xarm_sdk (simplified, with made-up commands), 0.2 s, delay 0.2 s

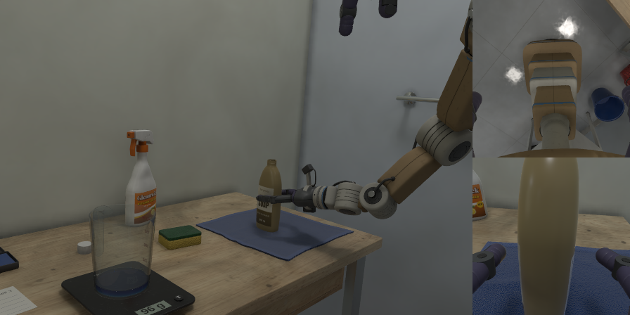R 359 -674 106, 73 -65 -18, -66 -75 1, 84, tips 0 -51 146, 0 50 147. L 347 -1 493, 0 0 -100, 0 -100 0, 126, tips 0 75 146, 0 -74 147. Camera 482 473 412, -1 -98 -18, -100 0 6
right.set_servo_cartesian([359.1, -673.7, 105.9, 178.3, -79.7, -39.9])
right.set_gripper_position(567)
right.move_thumb(0.0, -50.6, 146.0)
right.move_index(0.0, 50.2, 147.0)
left.set_servo_cartesian([347.2, -1.5, 492.7, -179.9, 0.1, 0.0])
left.set_gripper_position(850)
left.move_thumb(0.0, 74.6, 146.0)
left.move_index(0.0, -74.1, 146.5)

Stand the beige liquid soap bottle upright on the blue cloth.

right.set_servo_cartesian([341.6, -658.3, 110.8, 178.2, -79.7, -39.8])
right.set_gripper_position(570)
right.move_thumb(0.0, -50.4, 146.2)
right.move_index(0.0, 50.3, 146.9)
left.set_servo_cartesian([347.1, -1.3, 492.7, -180.0, 0.0, 0.0])
